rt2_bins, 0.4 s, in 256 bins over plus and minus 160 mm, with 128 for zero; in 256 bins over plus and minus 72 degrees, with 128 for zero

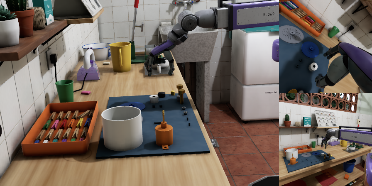R 618 -254 136, 1 -1 -100, 80 -60 1, 66, tips 15 7 122, 24 88 123, 6 88 123, -8 32 79, -18 32 70. Base. Camera 1371 894 513, -47 -82 -32, -86 51 -6

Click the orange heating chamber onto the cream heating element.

0 168 191 127 128 128 126 75 128 128 128 128 128 128 128 128 128 128 128 128 128 128 128 128 128 128
